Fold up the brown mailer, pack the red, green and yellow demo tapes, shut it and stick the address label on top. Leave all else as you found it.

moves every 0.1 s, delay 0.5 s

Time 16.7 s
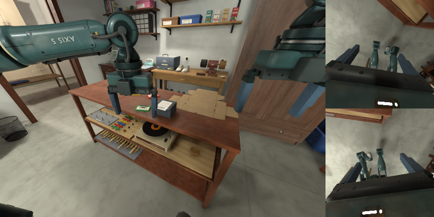C532 R562537305499600500599501484110e613497252 L479552324500600499599500484110e409509302 E509531

hold
B503501498
B511504493
B523507485
B535511477
B545513470
B552516465
B558517462
B563519459
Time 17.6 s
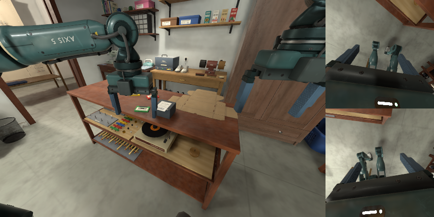C531 R562537305499600500599501484110e613497252 L479552324500600500599500484110e409509302 E509531

B565519457
B565518457
B562517459
B557517462
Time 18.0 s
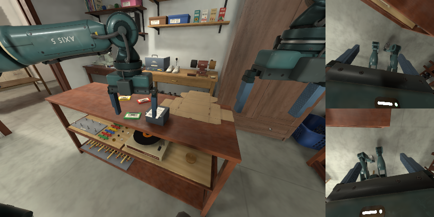C532 R562537305499600500599501484110e613497252 L479552324500600500599500484110e409509302 E509531

B550515467
B541512473
B531509479
B520506486
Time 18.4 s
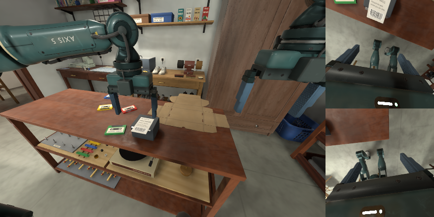C532 R562537305499600500599501484110e613497252 L479552324500600499599500484110e409509302 E509531

B509503494
hold
hold
hold
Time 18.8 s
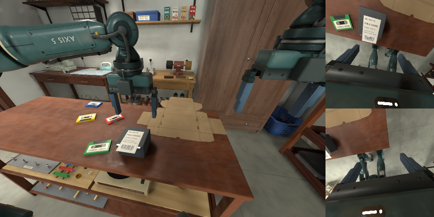C532 R562537305499600500599501484110e613497251 L479552324500600499599500484110e409509302 E509531

hold
hold
hold
E505506
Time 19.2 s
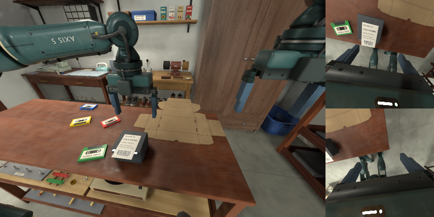C532 R562537305499600500599501484110e613497252 L479552324500600499599500484110e409509302 E509531

E518522
E532538
E535542
hold
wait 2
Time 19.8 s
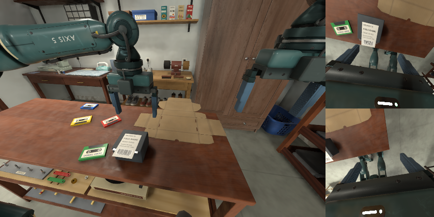C533 R564536304499600500598501482110e613496250 L481552324500600499598500482110e410508304 E510533

hold
hold
hold
hold
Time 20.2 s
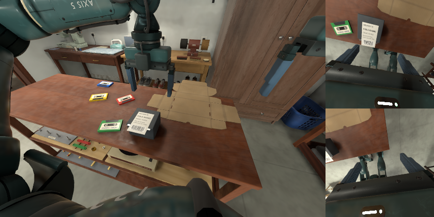C541 R572534297499600500596501471110e615493238 L493549327500600499596500471110e420506315 E517541

R507512522503502499460 L500509522503498499460
R515524544506503497460 L499518543507497499460
R518531555507504496460e495507526 L498524554508496499460
R518530554508504496460e493506525 L499523553508496498460
R518529554509503497460e493509526 L499522553509496498460
R518530554509503497460e493512528 L499523554509496498460
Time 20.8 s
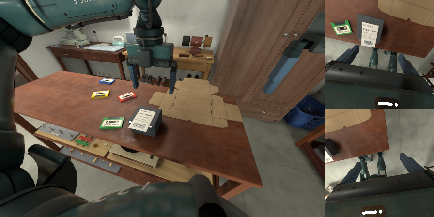C541 R573535300500600502595501469110e615494239 L493550330500600501596500471108e420506316 E517541

R518531554508503496460e492513529 L500524553509497498460
R518532553509503496460e491515529 L501524553509497498460
R517533552509503496460e490517529 L504524552510497498460
R517535551509502496460e489520529 L505525552510498499460
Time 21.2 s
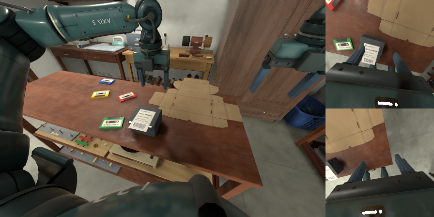C541 R581547322505599512593499464074e612497250 L493559352502599512597501477072e422512319 E517541

R517536550509501496462e488522529 L507526551510499499464
R516538549509501496500 L508527550510499499500
R516540548509500495500 L511528549510499499500
R515541547509500495500 L513528548510500499500
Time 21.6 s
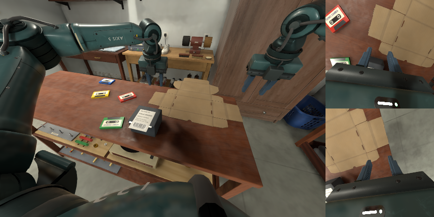C541 R589561344511597523591499459038e608504262 L493570374504597525598501482036e426518323 E517541

R515542547509500495500 L514529548511501500500
R514538543508500495500 L512527545510501500500
R509524527506499496500 L508517528507500500500
R503508511 L504506510
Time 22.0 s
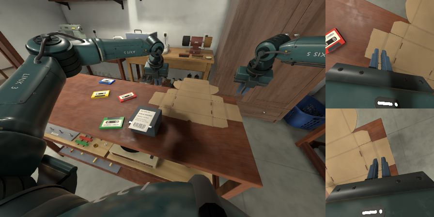C541 R596577365518593533591498458002e603514275 L496581395504593537599502484000e436525327 E517541

L502498501
hold
hold
R500516505501496500500 L507520503501505499500
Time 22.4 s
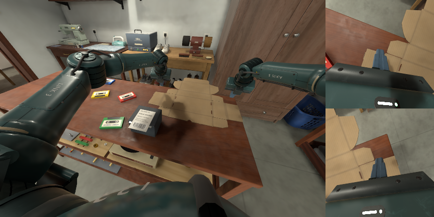C542 R601592381523588542591496458000e595529285 L501592412504588548599504484000e449535329 E517541

R500531509501492500500 L512537506501509499500
R499533508500493500500 L511539505501507500500
R499519504 L507522502501503500500
R499507500501499500500 L502509500
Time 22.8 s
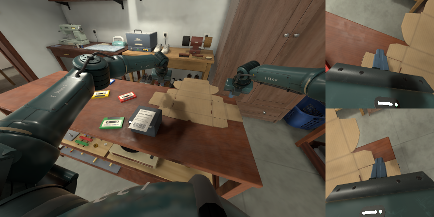C541 R601592382524587543591496458000e595529285 L501592413504587549599504484000e450535330 E517541

hold
hold
hold
hold
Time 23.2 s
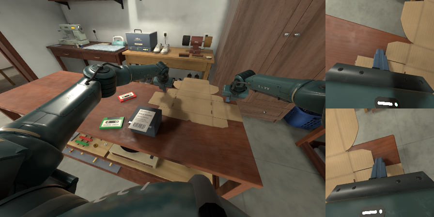C541 R601603384520587546594496465000e593537287 L505605414509586550597504476000e453543330 E517541

hold
R500502501
hold
hold
R500504500
R500506500
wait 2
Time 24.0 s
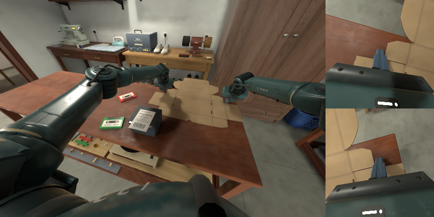C541 R601603385520586546594497466000e593537287 L505605415509586550597504476000e454543330 E517541

R499506503500500500500 L504504499500500500500
R498505505501499500500 L508504499501500499500
R496505507502499500500 L512504499501501499500
R496505507502499500500 L513503500501501498500
R497505505 L510499500500501495500
R498505504501500500500 L506495500497501490500
L508487498494501482500
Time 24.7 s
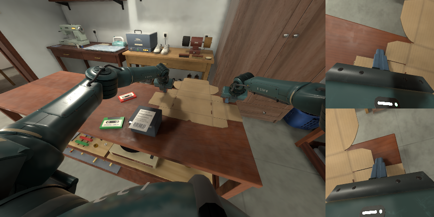C541 R601603385520586547594497465000e593538287 L506605415509586551597504476000e454543330 E517541

L512481497492500475500
L517480495492500472500
L523483493492501474500
L529488491495501483500
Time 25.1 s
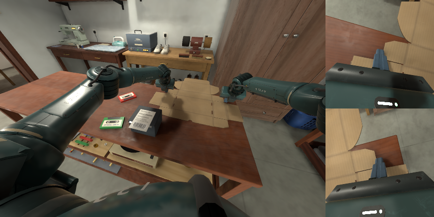C541 R601603386520585549594497466000e593538288 L508604415514585551597500475000e453543330 E517541

L533493490498501494500
L532495491502500506500
L531501491504500515500
L530512492505500519500
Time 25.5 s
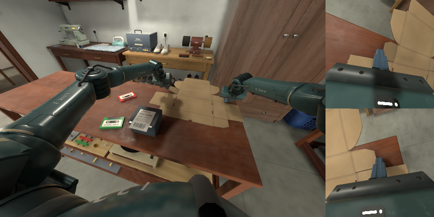C541 R601603386521585549594496466000e593538288 L511596414541580544591466478000e444545330 E517541

L524521494506500519500
L516526496505500515500
L508525498503500510500
R495505502 L502517500501500505500
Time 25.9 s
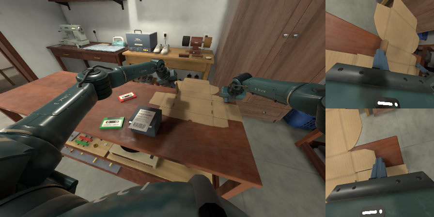C541 R601603386521585549594497466000e593538288 L525593410544579542590462477000e454543330 E517541

R492504503
R491500503501499505500
R491496503503499511500
R490488504505499519500
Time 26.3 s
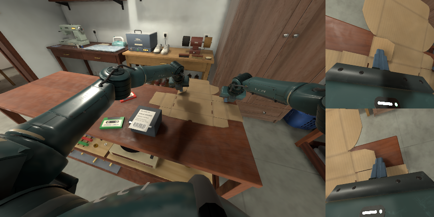C541 R601603387521585549594497466000e592538288 L533602407524584548596487475000e469544327 E517541

R488481504507499525500
R483480506508500528500
R478483507508500526500
R471487509505499517500
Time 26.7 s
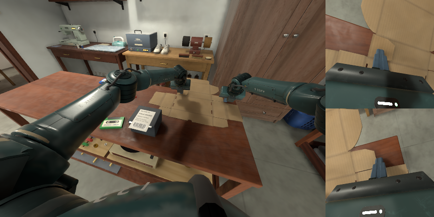C541 R600603387518585550594500466000e594538287 L533603407522584550596490475000e469545327 E517541

R467493510
R464498511498499494500
R468501510496500485500e466482519
R469510509495500481500e459488521
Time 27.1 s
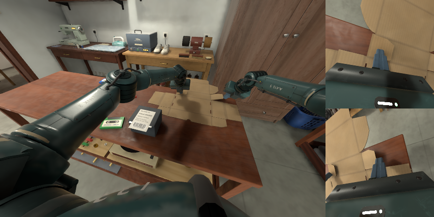C541 R596595388490580559588535467000e602540282 L533603407521584550596490475000e469545327 E517541

R476520508494500481500
R484526505495500485500
R491525503497500490500 L501503499
R498516501499500495500 L497489500
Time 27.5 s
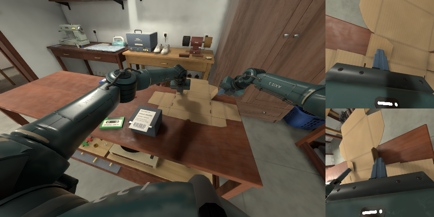C541 R583592392487580559587537468000e594537287 L533603407522584550596490475000e469545327 E517541

R501504500 L491471502499500500500
R507486498 L482459506
R515466495499500500500 L475458503498500501500e476471503
R524451489497501500500 L466467491492499503500
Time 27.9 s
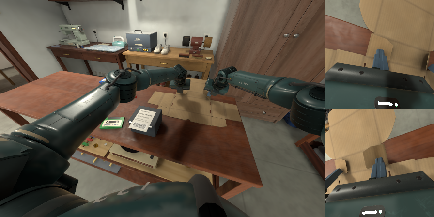C541 R574600395507584553593513466000e579540293 L533603407522584550596490475000e470544327 E517541

R527453479494501501500 L461481477485498506500
R526470462486502503500 L459493468481497508500
R520488447479503504500 L460498463480497508500
R516498439476503504500 L461502461481497508500
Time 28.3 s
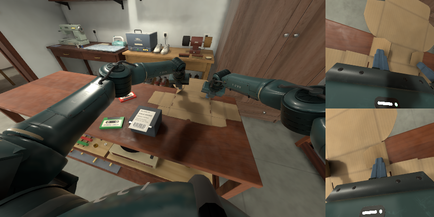C541 R576598394510585553594510466000e581535292 L528591408521585549596490475000e462535328 E517541

R513502436476503504500e523484482 L462506460482497508500
R510510437480503503500 L466514459486498507500
R506519439485502501500 L469520458491499506500
R501526441490501500500 L472525458495499504500
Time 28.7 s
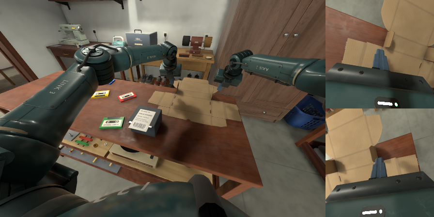C541 R586582382508591540593508463000e592524285 L512583398512594531598494480000e450528329 E517541

R499528445494501499500 L476525461497500503500
R498519465 L485518475
R499508487
hold
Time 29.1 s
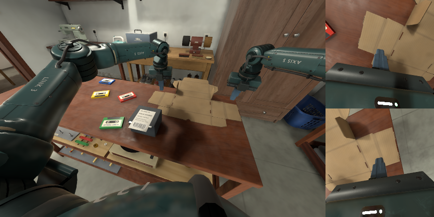C541 R591585353505599509591499458000e604519276 L495588379500600509599501484000e436527328 E517541

R500501500
hold
hold
hold
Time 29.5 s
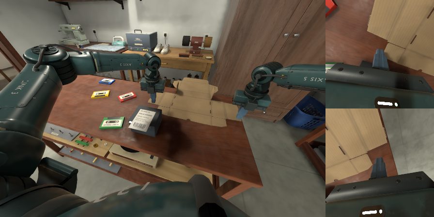C541 R590593338506600505590496457000e612518268 L488594369498600507599503484000e426529326 E517541

R493517504 L502518502
R486533508500499500500 L503533504500501500500
R488534507e490513515 L503533504
R493521503 L503520502
R496509501 L505509499
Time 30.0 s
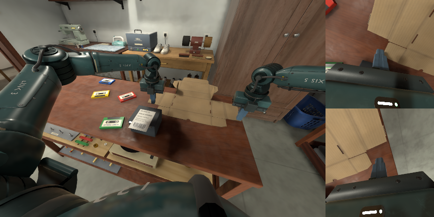C541 R590593338506600504590496457000e612518268 L488595369498600506599503484000e427529326 E517541

R495505501500500501500 L508506498
R492505502 L512506496
R491505502 L515506495499501497500
R492505502 L512502496498501494500e500499500
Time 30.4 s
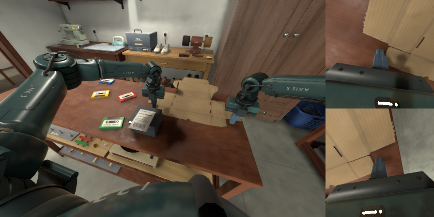C541 R586604340506600504591496458000e608523274 L489605370497600506598504483000e429534328 E517541

L508497497496500489500
L508489498494500482500
L511481497492500475500
L516479495492500472500
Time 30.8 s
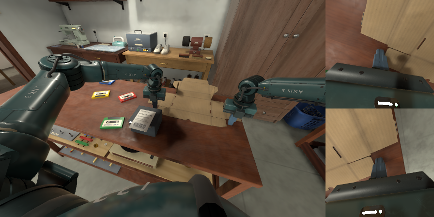C541 R585604341507600504591496458000e608523275 L491605370497600507598504483000e431534328 E517541

L521481493492500474500
L528486491495501483500
L531492490
L532494491502500505500
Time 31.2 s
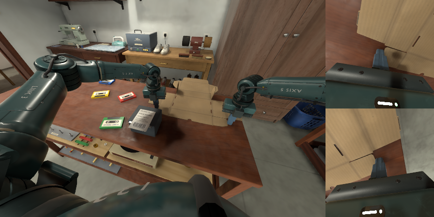C541 R585604341507600504591495458000e608523275 L493603369515599501598485483000e423536326 E517541

L531500491504500515500
L530511492506500519500
L524522493506499519500e548488508
R495505501500500502500 L516527496505499515500
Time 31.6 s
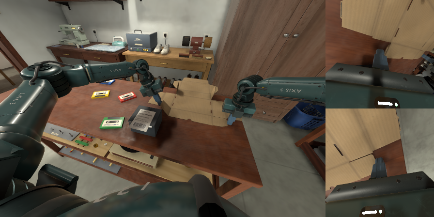C541 R585604341507600504591495458000e607523275 L502595366543590492589457485000e420539325 E517541

R494505501 L509524498503500510500
R492505502 L503516500
R489505503501499502500 L500508500500500501500
R489501503502499506500
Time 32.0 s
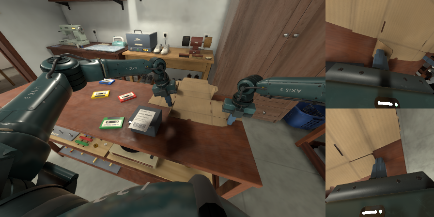C541 R585604341507600504591496458000e607523275 L514598362523597498596477483000e438534329 E517541

R489496503503500511500
R489488504506500519500
R485480505508500527500
R481479506509500529500
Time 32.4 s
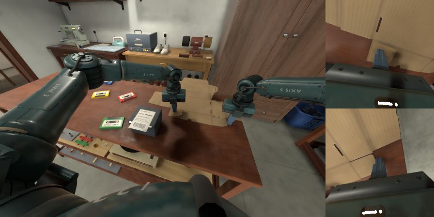C541 R585604341506600503590496458000e607523275 L518604362511599503598490483000e445534330 E517541

R476482508508499526500
R474488508505499517500
R474490509502500507500e494498507
R470495510498501495500
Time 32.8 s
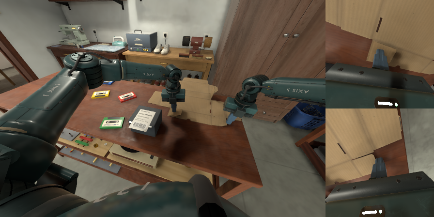C541 R583601341489599509590514458000e615526268 L517604362510599503598490483000e445534330 E517541

R469500511496501485500
R471511509495500481500
R476521508494500481500
R484526506495500485500
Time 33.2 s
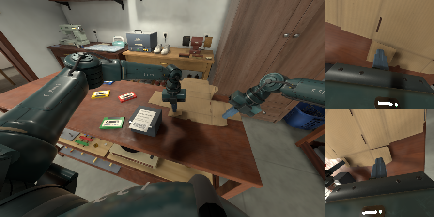C541 R573594344460590518581544461000e617530266 L518604361511599503598490483000e445534330 E517541

R491525503497500490500 L500504499
R497516501499500495500 L497486501
R500503500 L495464503500500500540
R505481498500500499500 L502446510501500500540
